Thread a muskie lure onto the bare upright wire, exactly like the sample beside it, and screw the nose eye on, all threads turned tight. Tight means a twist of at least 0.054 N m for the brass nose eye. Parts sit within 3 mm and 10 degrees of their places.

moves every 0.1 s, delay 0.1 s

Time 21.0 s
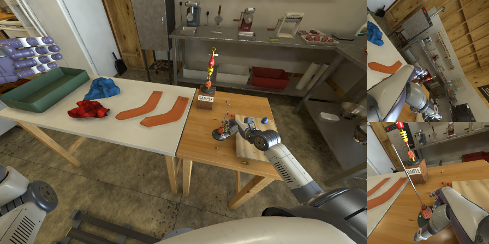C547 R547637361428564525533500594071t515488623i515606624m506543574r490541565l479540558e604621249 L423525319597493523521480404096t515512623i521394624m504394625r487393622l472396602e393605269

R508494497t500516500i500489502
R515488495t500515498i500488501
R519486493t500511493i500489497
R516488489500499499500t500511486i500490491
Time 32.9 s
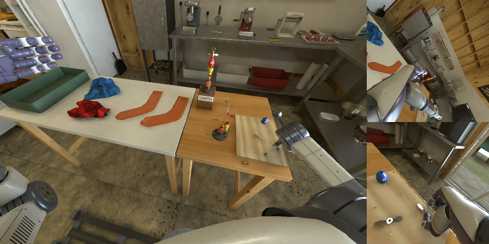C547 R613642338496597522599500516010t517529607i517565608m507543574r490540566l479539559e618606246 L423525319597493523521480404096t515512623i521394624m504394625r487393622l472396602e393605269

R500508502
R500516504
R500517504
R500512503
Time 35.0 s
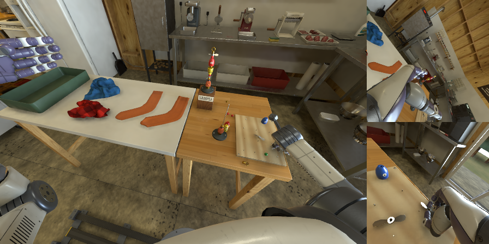C547 R614648340497597522599500516001t517534606i518557608m507544569r491540561l479540555e617608246 L423525319597493523521480404096t515512623i521394624m504394625r487393622l472396602e393605269

R500495500
R499485500r499501500
R493476503500497500500e506492506
R481471506501492499500e508489511
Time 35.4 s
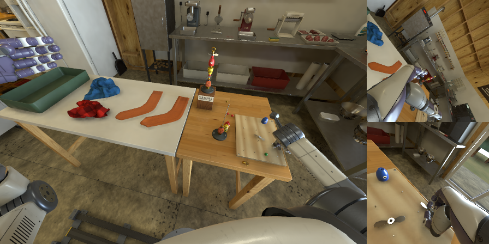C547 R613644340496597522599500516001t517534606i518557608m507543567r490541561l479540555e617607246 L423525319597493523521480404096t515512623i521394624m504394625r487393622l472396602e393605269

R470469509501487499500e508488515
R463467511501484499500
R460466513501483499500
R459466513500483498500
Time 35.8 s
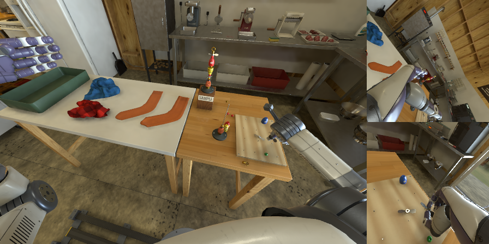C547 R601631344494597523594498534001t517534606i518557608m507543567r490541561l479540555e620603252 L423525319597493523521480404096t515512623i521394624m504394625r487393622l472396602e393605269

R459467513500483498500
R459467513501482499500e504482532
R459467513501482499500e503481533
R460467512501483499500t501501500m500500501e499482535
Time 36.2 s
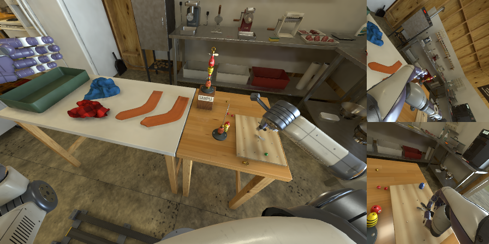C547 R586619349492597522584495553001t517534606i518557608m507543567r490541561l479540555e622597265 L423525319597493523521480404096t515512623i521394624m504394625r487393622l472396602e393605269

R459466513501483499500
R459466513501482499500
R459466513501482499500t500502499
R459467513501482499500t500503499i501496498m500501499r500500499
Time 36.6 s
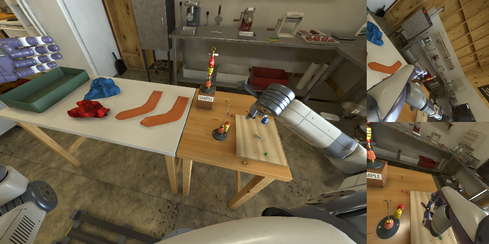C547 R567604354489597520566492574001t518534606i518557608m507543568r490541561l479540555e620591280 L423525319597493523521480404096t515512623i521394624m504394625r487393622l472396602e393605269

R460470513501484499500l500500499e481493537
R464477513501486500500e481492532
R471488512500491500500t500502499i500497499e482499525
R477501510500495500500l501500500
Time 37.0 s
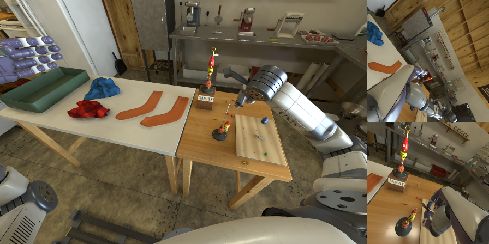C547 R553594359487597519551491586001t518534606i519557608m507544567r490541560l478540554e612589295 L423525319597493523521480404096t515512623i521394624m504394625r487393622l472396602e393605269

R485507507
R493505504m500499501r500500501
hold
hold
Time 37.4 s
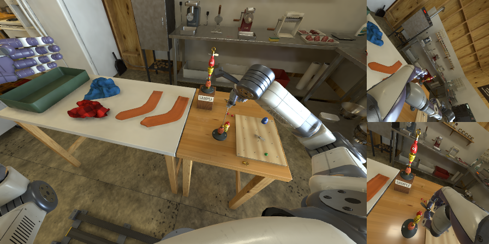C547 R546595362486597518547491588001t518534606i518557608m507544568r490541560l479540554e607591300 L423525319597493523521480404096t515512623i521394624m504394625r487393622l472396602e393605269

hold
hold
R500502500
R501503500
R501504500
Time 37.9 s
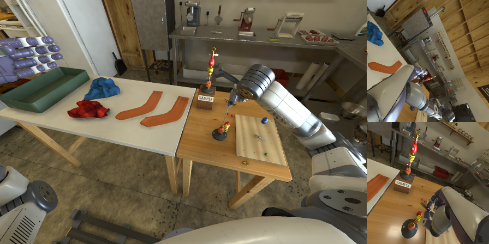C547 R546595362486597518547491588001t518534606i518557608m507543568r490541560l479540554e607592300 L423525319597493523521480404096t515512623i521394624m504394625r487393622l472396602e393605269

R500504500
R500505500
R500505500
R500505500
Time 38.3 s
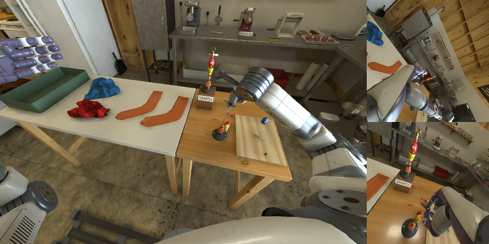C547 R546597362486597518547491588001t518534606i518557608m507543568r490541560l479540554e607592299 L423525319597493523521480404096t515512623i521394624m504394625r487393622l472396602e393605269

R500505500
hold
hold
hold
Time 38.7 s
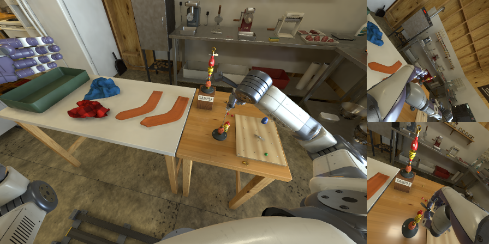C547 R546598362486597518547491588001t518534606i518557608m507543568r490541560l479540554e608593298 L423525319597493523521480404096t515512623i521394624m504394625r487393622l472396602e393605269

R500509500503500506500
R500519500506501511500
R501528499506505511500
R501532499504510507500
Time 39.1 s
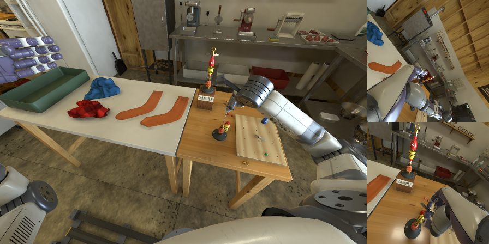C547 R546602362479595522548491587001t518534606i518557608m507543568r490541560l479540554e611594293 L423525319597493523521480404096t515512623i521394624m504394625r487393622l472396602e393605269

R499537500502514503500
R499540500501516500500
R499540499500516499500e484522498
R500537499500515500500
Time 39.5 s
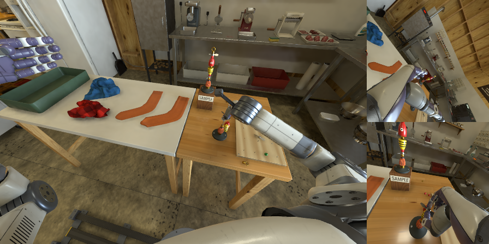C547 R546614362476593529561491579001t518534606i518557608m507543568r490541560l479540554e609602288 L423525319597493523521480404096t515512623i521394624m504394625r487393622l472396602e393605269

R500530499500511500500
R500522500t500501500l500500501
R500511500i500499500l500500501
R500504500500501500500t500499500i500501500l500500499
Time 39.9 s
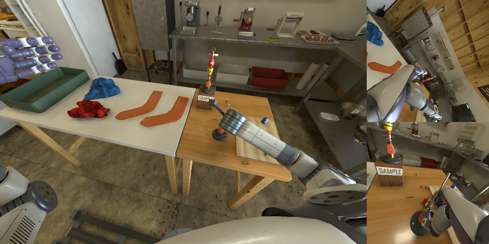C547 R546629362482593533574491567001t518534606i518557608m507543568r490541561l479540554e604609286 L423525319597493523521480404096t515512623i521394624m504394625r487393622l472396602e393605269

Rt500496501i500503500l500500499
Rt500494501i499505499
Rt500495500i499506499m500500503r500500502l500500502
Rt500500499m500500504l500500503
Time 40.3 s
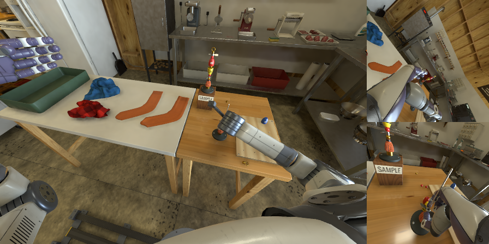C547 R546630362483593533575491566005t518531607i518559608m507543568r490541561l478540554e604609286 L423525319597493523521480404096t515512623i521394624m504394625r487393622l472396602e393605269

Rm500500505r500500502
Rr500500502
Rr500500502l500500502
Rr500500502
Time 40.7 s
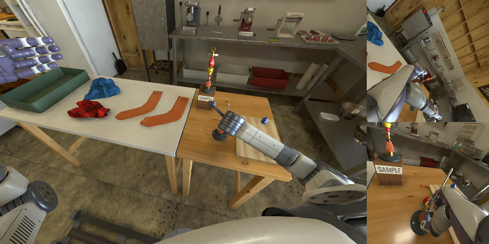C547 R546630362483593533575491566009t518530606i518564608m507543574r490541564l478540557e604609286 L423525319597493523521480404096t515512623i521394624m504394625r487393622l472396602e393605269

hold
Rr500499501
Rr500499501l501499501
R502494495t500499500i500501500
R507483487
R514480490499497499500
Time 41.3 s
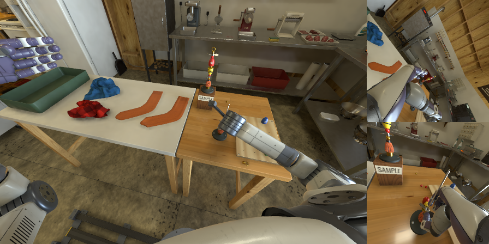C547 R546629362483593533574491566009t518530606i518565608m507543574r490540566l479539559e604609286 L423525319597493523521480404096t515512623i521394624m504394625r487393622l472396602e393605269

R520486504497493498500
R524498521495488496500e522473498
R527507535494484495500
R527512542494483495500
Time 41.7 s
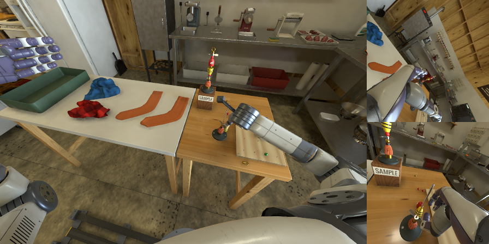C547 R555624364483595526566491575010t518529606i518565608m507543574r490540566l479539559e611601285 L423525319597493523521480404096t515512623i521394624m504394625r487393622l472396602e393605269

R527515545494482495500
R525517545494482495500
R524520545494483495500
R522522545494484495500
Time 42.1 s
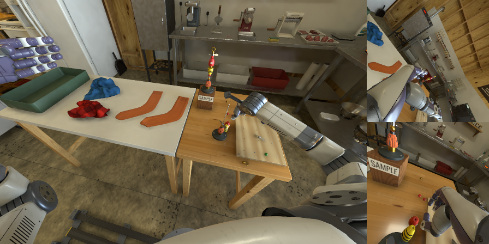C547 R566631382485598513544495590010t518529606i518565608m507543574r490540566l479539559e614595287 L423525319597493523521480404096t515512623i521394624m504394625r487393622l472396602e393605269

R521523544495484495500
R515524535496487496500
R508526521498492498500
R502522508
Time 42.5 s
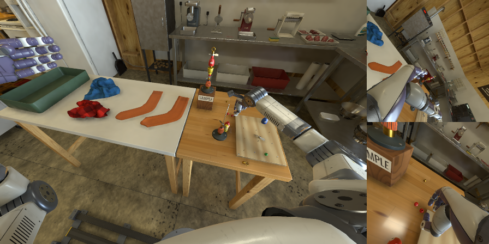C547 R573639396489599503527500596010t518529606i518565608m507543574r490540566l479539559e608596295 L423525319597493523521480404096t515512623i521394624m504394625r487393622l472396602e393605269

R500512502
R500504500
hold
hold
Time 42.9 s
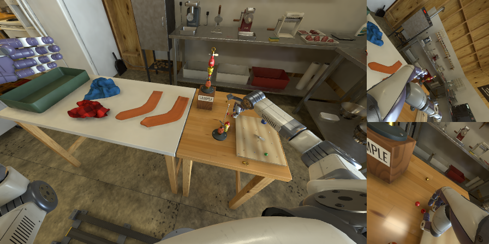C547 R574645398489599503524500597010t518529606i518565608m507543574r490540566l479539559e606598296 L423525319597493523521480404096t515512623i521394624m504394625r487393622l472396602e393605269

R498508501
R497516501500500499500
R497518500
R499514500
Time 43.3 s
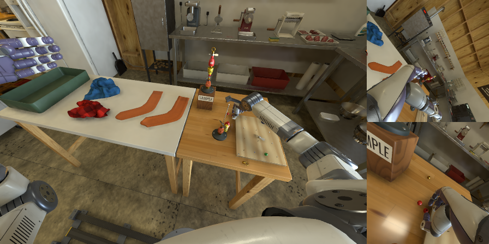C547 R573649398490599503524500597010t518529606i518565608m507543574r490540566l479539559e605599296 L423525319597493523521480404096t515512623i521394624m504394625r487393622l472396602e393605269

R500507500
hold
hold
Rt500505500i501495500
hold
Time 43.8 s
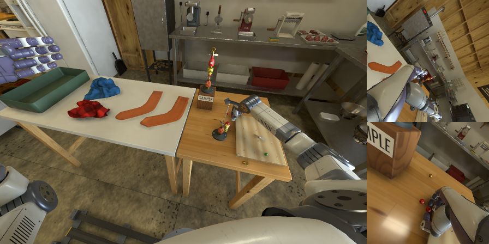C547 R573651398490599503524500597010t518529606i518565608m507543574r490540566l479539559e604600296 L423525319597493523521480404096t515512623i521394624m504394625r487393622l472396602e393605269

hold
Ri500495500
hold
Rt500498499i500499499
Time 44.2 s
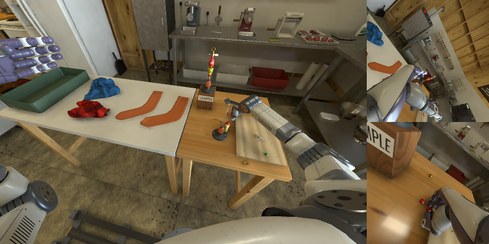C547 R573651398490599503524500597003t518533606i518560608m507543574r490540566l479539559e604600296 L423525319597493523521480404096t515512623i521394624m504394625r487393622l472396602e393605269

Rt500500498i500499498m500500497r500500497l500500498
hold
Rt500504500i500498500m500500497r500500497l501500497
R500500500t500503500m500500497r500500497
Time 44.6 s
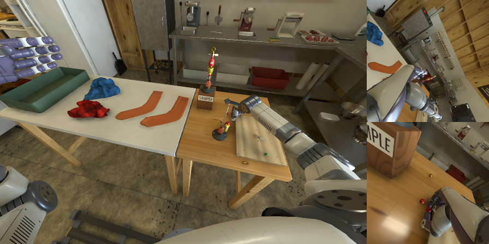C547 R573651398490599503524500597004t518532605i518559607m507543571r490540564l479539558e604601296 L423525319597493523521480404096t515512623i521394624m504394625r487393622l472396602e393605269

Rm500500497l501501498
Ri500497499m500500497r500501498l500501498
Rm500501498r500501498
R500499500t500503499l500501498
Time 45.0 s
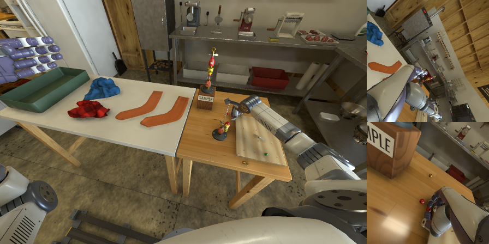C547 R573651398490599503524500597002t518533606i518559607m507543568r490540561l479540555e604601296 L423525319597493523521480404096t515512623i521394624m504394625r487393622l472396602e393605269

R500490500r500501499
R498478498
R493466490500499500500
R488459480500498500500e517482494
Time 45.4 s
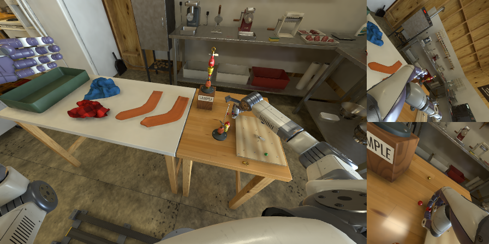C547 R572645397490599503524500597003t518534606i518559608m507544567r490541559l479541553e605599296 L423525319597493523521480404096t515512623i521394624m504394625r487393622l472396602e393605268

R484455473500497500500
R482454470500496500500
R481454470500496500500
R481454470500497500500
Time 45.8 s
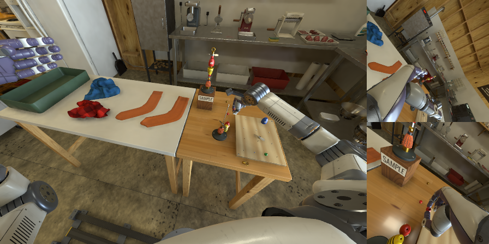C547 R566627387490599503520499598003t517534606i518559608m507544567r490541559l479541553e612592293 L423525319597493523521480404096t515512623i521394624m504394625r487393622l472396602e393606269

R480453470500497500500
R480453470499496500500
R481453470499496500500
R481453470500497501500
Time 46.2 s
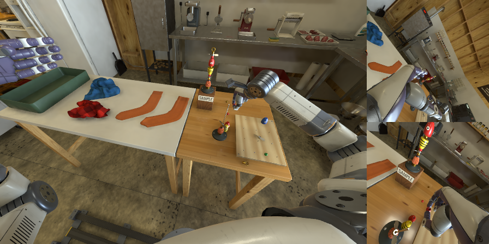C547 R558608374491600503516498599003t517534606i518559608m507544567r490541559l479541553e616586292 L423525319597493523521480404096t515512623i521394624m504394625r487393622l472396602e393606269

R481460472500497501500
R481470476500497500500
R480487483
R481502490
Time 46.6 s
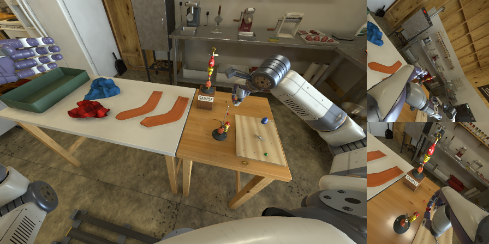C547 R550594364490599504512497599003t518534606i518559608m507544567r490541559l479541553e615582295 L423525319597493523521480404096t515512623i521394624m504394625r487393622l472396602e393606269

R488507496
R496503499
hold
hold
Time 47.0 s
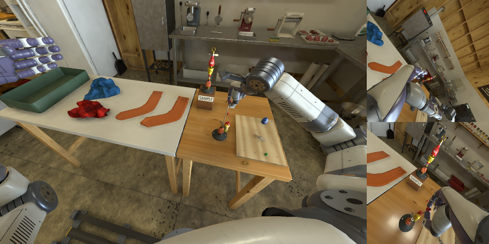C547 R546595362490599504512498599003t517534606i518559608m507544567r490541559l479541553e613584297 L423525319597493523521480404096t515512623i521394624m504394625r487393622l472396602e393606268

hold
R500501500
R500502500
R500503500
R500504500
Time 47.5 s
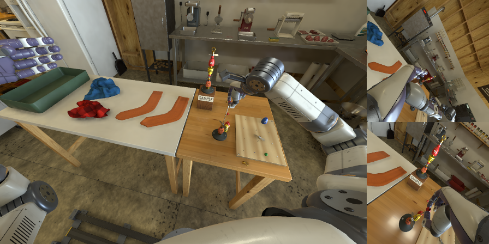C547 R546596362490599504512498599003t517534606i518559608m507544567r490541559l479541553e613584297 L423525319597493523521480404096t515512623i521394624m504394625r487393622l472396602e393606268

R500505500
R500505500
R500505500
R500506500
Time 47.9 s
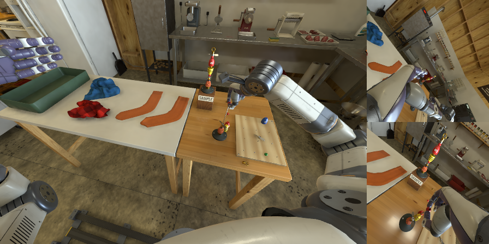C547 R546598362490599504512498599003t518534606i518559608m507544567r490541559l479541553e613585296 L423525319597493523521480404096t515512623i521394624m504394625r487393622l472396602e393606269

R500505500
hold
hold
hold
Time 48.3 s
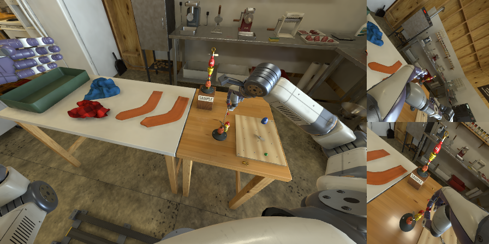C547 R546599362490599503512498599003t518534606i518559608m507544567r490541559l479541553e614585295 L423525319597493523521480404096t515512623i521394624m504394625r487393622l472396602e393606269

R500503500500500508500
R501507500501500515500e519492477
R502509500502500519500
R501509500503500519500
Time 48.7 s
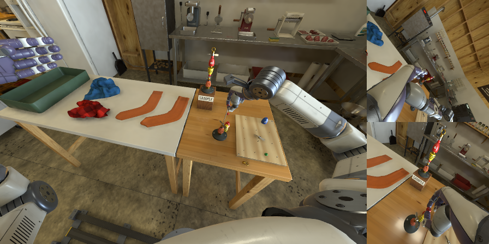C547 R546601362477597504512498599002t517534606i518558608m507544567r490541559l479541553e617584291 L423525319597493523521480404096t515512623i521394624m504394625r487393622l472396602e393605269

R501511500503501517500
R500514500502504515500
R500520500501509510500
R500526500501514505500
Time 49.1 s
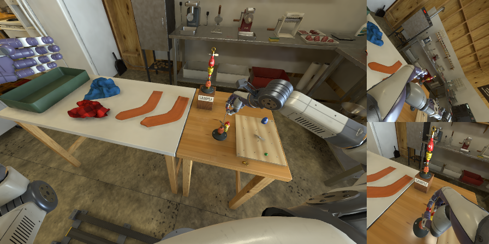C547 R545606362456590509516498599002t517534606i518558607m507544567r490541559l479541553e624579280 L423525319597493523521480404096t515512623i521394624m504394625r487393622l472396602e393605269

R500530500501518501500
R500532499500519500500
R500532499500519500500
R500530500500517500500
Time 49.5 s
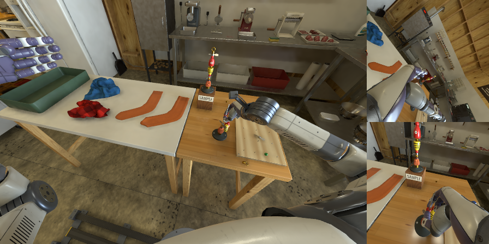C547 R545618362457588520539498592002t517534606i518558607m507544567r490541559l479541553e621589278 L423525319597493523521480404096t515512623i521394624m504394625r487393622l472396602e393605269

R500525500500512499500
R500520500500506499500
R500512499
hold
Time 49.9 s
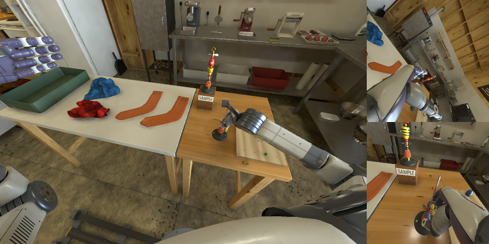C547 R545627362461588526552498585002t517534606i518558607m507544567r490541559l479541553e616600277 L423525319597493523521480404096t515512623i521394624m504394625r487393622l472396602e393605269

R500500500500500500500
hold
hold
Ri501497499
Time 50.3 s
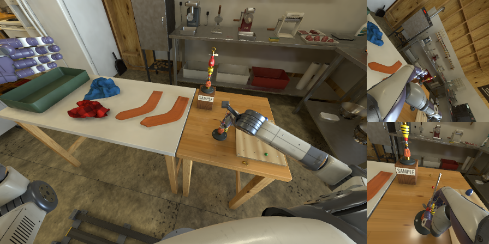C547 R545628362461588526552498585002t517534606i518558607m507544567r490541559l479541553e616600277 L423525319597493523521480404096t515512623i521394624m504394625r487393622l472396602e393605269

Rt501499504i500500504
Rt501489513i497517516m499499502l500500501
Rt499470518i496536517m499499505r500500502
Rt499461513i498539510m500500506l501499504
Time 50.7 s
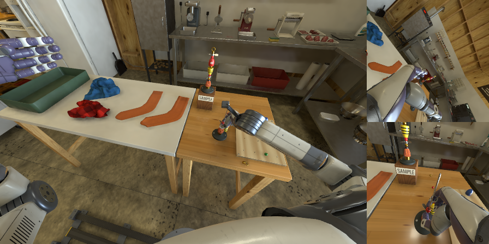C547 R545628362461588526552498585014t518527616i516569620m506544568r490541559l479541554e616600277 L423525319597493523521480404096t515512623i521394624m504394625r487393622l472396602e393605269

Rt499470504i500529500m500500505r500497504l500499503
Rt498483498m500500503r500498504l500500503
Rt498493498l500500502
hold
